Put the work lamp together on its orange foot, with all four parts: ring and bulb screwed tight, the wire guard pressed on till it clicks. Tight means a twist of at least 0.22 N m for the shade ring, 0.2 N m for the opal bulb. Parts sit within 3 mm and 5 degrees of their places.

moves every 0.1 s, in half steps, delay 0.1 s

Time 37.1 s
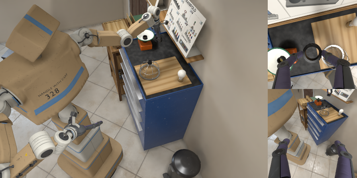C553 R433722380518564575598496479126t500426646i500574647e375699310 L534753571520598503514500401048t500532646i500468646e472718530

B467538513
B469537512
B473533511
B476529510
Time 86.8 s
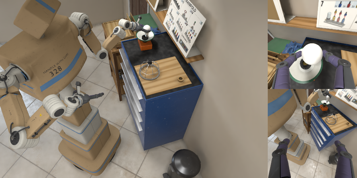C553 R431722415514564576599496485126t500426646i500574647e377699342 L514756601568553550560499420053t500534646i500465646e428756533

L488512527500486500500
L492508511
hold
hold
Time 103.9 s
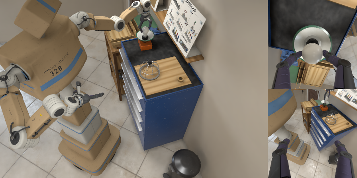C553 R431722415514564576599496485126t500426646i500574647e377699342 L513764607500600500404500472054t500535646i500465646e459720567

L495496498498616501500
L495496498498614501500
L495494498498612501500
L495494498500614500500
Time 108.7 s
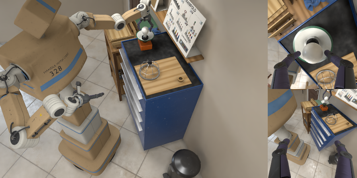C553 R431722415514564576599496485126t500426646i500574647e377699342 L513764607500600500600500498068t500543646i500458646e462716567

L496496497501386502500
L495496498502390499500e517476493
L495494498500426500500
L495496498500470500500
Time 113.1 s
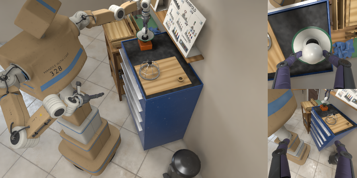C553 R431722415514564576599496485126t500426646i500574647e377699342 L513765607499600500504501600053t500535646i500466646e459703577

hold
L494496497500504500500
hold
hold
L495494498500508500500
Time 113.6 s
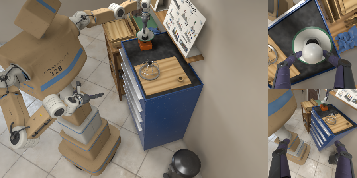C553 R431722415514564576599496485126t500426646i500574647e377699342 L513765607499600499516501599053t500535646i500466646e459703577

L495494498500516500500
L495496498502520499500
L495496498502520499500
L494494497499520498500
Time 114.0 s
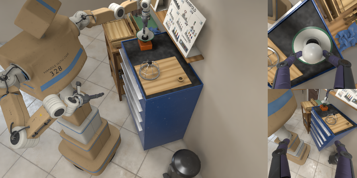C553 R431722415514564576599496485126t500426646i500574647e377699342 L513765607499600500527500596053t500535646i500466646e459702577

L495494498499520498500
L495496498500522500500
L494494497500522500500
L495494498500522500500
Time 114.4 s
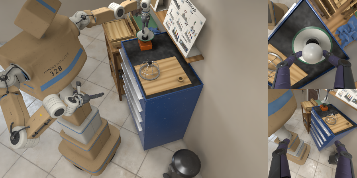C553 R431722415514564576599496485126t500426646i500574647e377699342 L513765607500600500541500591053t500535646i500466646e459701577

L495496498500522500500
L495494498500518500500
L495494498500512500500
L495496498500508500500
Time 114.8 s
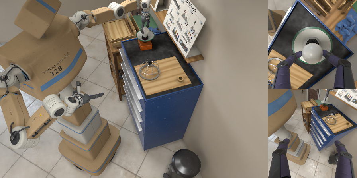C553 R431722415514564576599496485126t500426646i500574647e377699342 L513765607499600500552501585053t500535646i500466647e459701578

L495496498500508500500
L494494497500510500500
L494494497500510500500
L495496498500508500500
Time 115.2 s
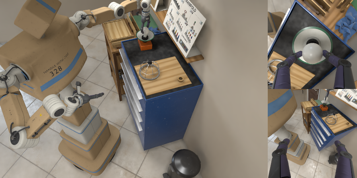C553 R431722415514564576599496485126t500426646i500574647e377699342 L513765607499600500556501583053t500535646i500466647e459701578

L495494498500508500500
L494494497500500500500
hold
hold
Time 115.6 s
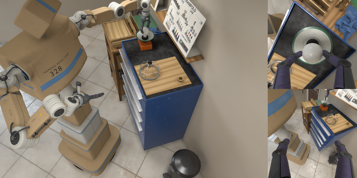C553 R431722415514564576599496485126t500426646i500574647e377699342 L513765607499600500556501583053t500535646i500466647e460701578

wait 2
Lt500490498i500516496
Lt500499500i500502500
Lt500502500i500498500
Lt500504500i500496500
Lt500504500i500496500
hold
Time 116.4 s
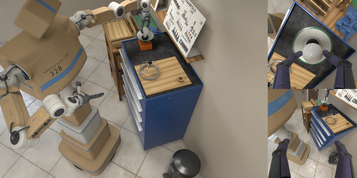C553 R431722415514564576599496485126t500426646i500574647e377699342 L513765607499600500557501582062t500540646i500462647e460701578

Lt500501500i500497500
hold
L496494497501486497500t500502500i500497500
L496488497501458497500i500498500
L495480498501432497500
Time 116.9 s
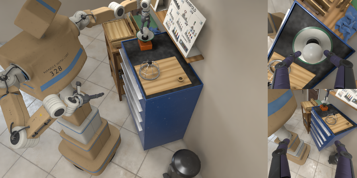C553 R431722415514564576599496485126t500426646i500574647e377699342 L513764607500600500545500589067t500542646i500459647e459701578

L494476497502412499500
L494474497500400500500
L495472496500394500500
L496472497499394498500e504486500
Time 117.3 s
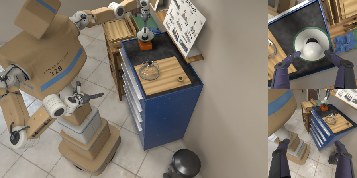C553 R431722415514564576599496485126t500426646i500574647e377699342 L513759607500600501475499597068t500543646i500458647e460701577

L500472496501394497500e503480501
L504468495502392495500e503484498
L514466492502396492500
L514472492502414492500
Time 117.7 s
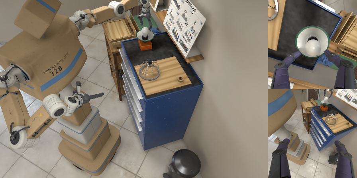C553 R431722415514564576599496485126t500426646i500574647e377699342 L514754606502600503419500558068t500543646i500458647e461698577

L507484492500456496500e510526481
L498494497499488498500e509536479
Le508540477
Lt500498500i500502500e507538475
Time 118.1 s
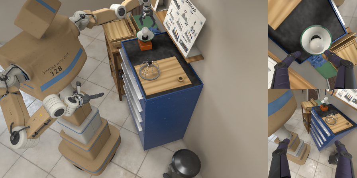C553 R431722415514564576599496485126t500426646i500574647e377699342 L517752606504600504405503532068t500543646i500458647e463704573

L507488492500470496500t500492500i500507500
L523476485501426490500i500512499
L536468475500400484500t500495500i500505500
L541468470498396480500t500495500i500505500
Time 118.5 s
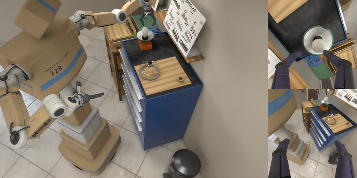C553 R431722415514564576599496485126t500426646i500574647e377699342 L522748603508599506401509487052t500535646i500467646e465709567

L540470468494398478500t500492499i500510499
L539474464491396475500t500499500i500501500
L535478457488398475500t500499500i500500501
L531480453484398472500t500501501i500497501
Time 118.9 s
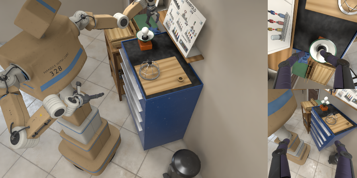C553 R431722415514564576599496485126t500426646i500574647e377699342 L531744597517598510433519428043t500531646i500471646e467714560

L523484448482400471500
L518486442478402469500
L511492434475410468500
L503496427475422468500
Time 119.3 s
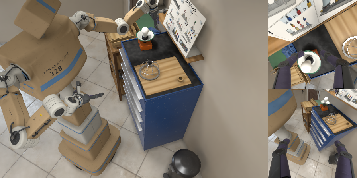C553 R431722415514564576599496485126t500426646i500574647e377699342 L537741585530595513503513401046t500531646i500469647e466723553

L490504416482456471500
L476510408495494475500
L465516405504512479500e453572446
L457520407505518481500e447568447
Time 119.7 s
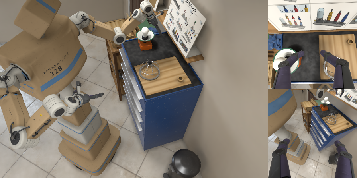C553 R431722415514564576599497485126t500426646i500574647e377699342 L534743564548587514527500404046t500531646i500469647e458738543

L452522415505518484500e438562455
L446526416503518485500
L441530421503516485500
L438534423503516485500
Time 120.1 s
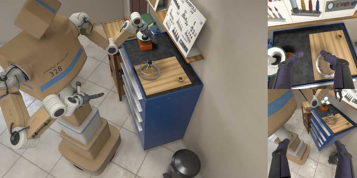C553 R431722415514564576599497485126t500426646i500574647e377699342 L523749546560579510516500401046t500531646i500469647e442751534

L437536425503516485500
L437538430501514486500
L442538438499514487500
L453538449499512487500
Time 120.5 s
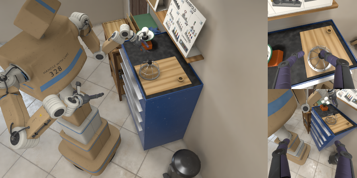C553 R431722415514564576599496485126t500426646i500574647e377699342 L512756532568573505507500400046t500531646i500469647e419759533

L465536462500512488500
L480532477500510491500
L491520489499506494500
hold
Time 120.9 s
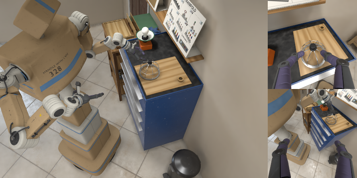C553 R431722415514564576599496485126t500426646i500574647e377699342 L507763524574567500500500400046t500531646i500469647e407758542

hold
hold
hold
hold
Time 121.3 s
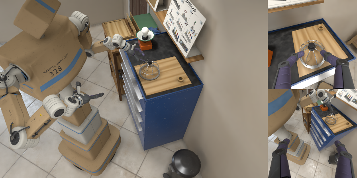C553 R431722415514564576599496485126t500426646i500574647e377699342 L506764524574567499499500400046t500531646i500469647e406758542

L513510502
L528524505
L535530505
L536530503e527494524
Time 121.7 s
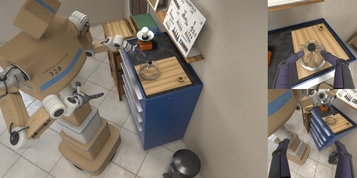C553 R431722415514564576599496485126t500426646i500574647e377699342 L511767524574567500499500400046t500531646i500469647e409758543

L531526501e525492527
L523520501e520496514
L514512501e513500502
L507508501e510500501
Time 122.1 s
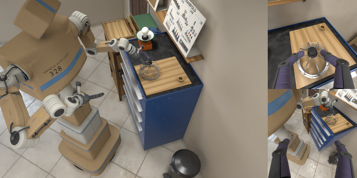C553 R431722415514564576599496485126t500426646i500574647e377699342 L517773525574567500499500400046t500531646i500469647e413757547

L503502501e505500502
Le503500501
hold
Lt500494500i500506500
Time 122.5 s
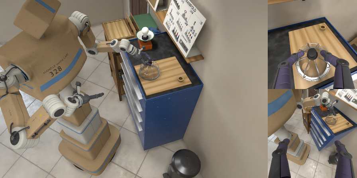C553 R431722415514564576599496485126t500426646i500574647e377699342 L518774525574567499499500400045t500531646i500469647e414757547

hold
Lt500494500i500506500
Lt500494500i500506500
Lt500494500i500506500
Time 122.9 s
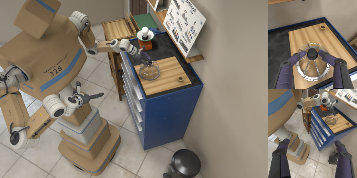C553 R431722415514564576599496485126t500426646i500574647e377699342 L518774525574567499499500400029t500523646i500477647e414757547

Lt500494500i500506500
Lt500494500i500506500
Lt500499500i500506500
Lt500491496i500514495
Lt500482491i500526487
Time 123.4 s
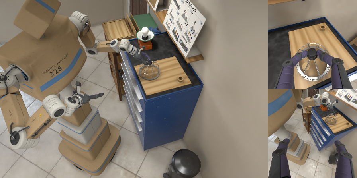C553 R431722415514564576599496485126t500426646i500574647e377699342 L518774525574567499499500400021t500519646i500482647e414757547

L498496501t500474487i500535480
L498482501
L498466501t500478490i500531484
L497462499t500484494i500523490
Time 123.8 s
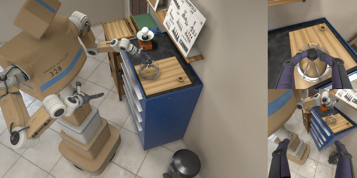C553 R431722415514564576599496485126t500426646i500574647e377699342 L518771525574567499499500400019t500518645i500482646e414758543

L497464499t500487496i500518493
L498476501t500485494i500522491
Lt500482492i500525488
Lt500479491i500528486
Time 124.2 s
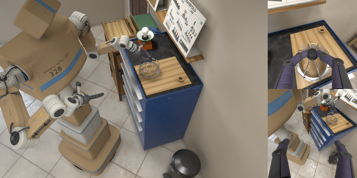C553 R431722415514564576599496485126t500426646i500574647e377699342 L518767524574567499499500400019t500518646i500482646e416759537

Lt500477490i500532484
Lt500475488i500535481
hold
L497496504
L500496504
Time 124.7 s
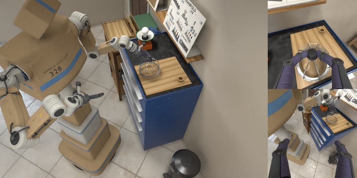C553 R431722415514564576599496485126t500426646i500574647e377699342 L518767524574567499499500400019t500517646i500482646e416759537

hold
hold
hold
L499474514499494498500
